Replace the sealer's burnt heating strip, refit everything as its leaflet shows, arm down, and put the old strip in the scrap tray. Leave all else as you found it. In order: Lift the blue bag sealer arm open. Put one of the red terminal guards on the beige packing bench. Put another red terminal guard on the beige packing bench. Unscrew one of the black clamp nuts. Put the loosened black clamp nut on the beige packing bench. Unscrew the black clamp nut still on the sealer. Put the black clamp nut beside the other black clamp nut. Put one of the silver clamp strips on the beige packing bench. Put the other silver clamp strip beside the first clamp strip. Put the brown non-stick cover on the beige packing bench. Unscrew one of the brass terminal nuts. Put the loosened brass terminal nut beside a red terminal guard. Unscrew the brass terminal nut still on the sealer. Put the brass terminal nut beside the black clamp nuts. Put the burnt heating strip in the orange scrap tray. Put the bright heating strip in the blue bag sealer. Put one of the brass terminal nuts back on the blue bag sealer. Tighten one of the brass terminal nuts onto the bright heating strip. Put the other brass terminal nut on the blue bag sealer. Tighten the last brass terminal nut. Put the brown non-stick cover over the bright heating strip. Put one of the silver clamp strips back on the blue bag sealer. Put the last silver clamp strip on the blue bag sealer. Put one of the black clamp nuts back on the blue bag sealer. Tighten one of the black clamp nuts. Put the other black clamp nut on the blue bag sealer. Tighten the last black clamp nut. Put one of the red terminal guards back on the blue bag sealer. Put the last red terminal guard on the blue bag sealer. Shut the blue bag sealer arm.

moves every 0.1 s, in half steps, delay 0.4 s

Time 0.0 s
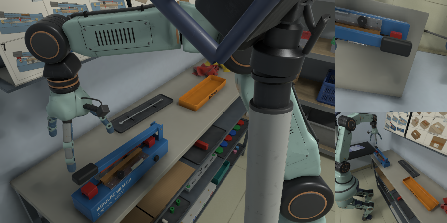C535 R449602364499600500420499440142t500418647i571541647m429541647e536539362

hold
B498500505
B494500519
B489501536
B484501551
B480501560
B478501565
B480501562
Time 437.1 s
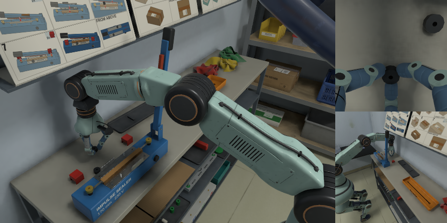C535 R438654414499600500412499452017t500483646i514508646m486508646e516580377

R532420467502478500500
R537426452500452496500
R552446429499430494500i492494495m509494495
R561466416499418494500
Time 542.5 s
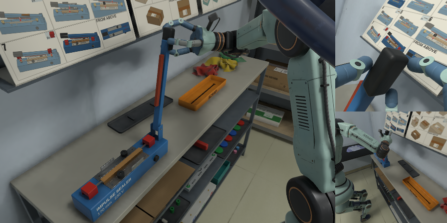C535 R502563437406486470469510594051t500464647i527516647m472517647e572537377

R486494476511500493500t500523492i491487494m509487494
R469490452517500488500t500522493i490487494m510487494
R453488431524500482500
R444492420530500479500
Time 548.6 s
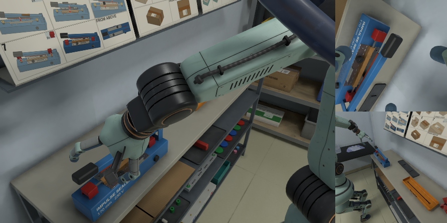C535 R468599349446579529438440550109t500437647i554531647m445531647e583529352

hold
hold
hold
hold
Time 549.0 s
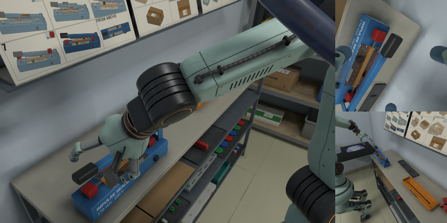C535 R468599349446579529438440550109t500437647i554531647m445531647e583529352

done
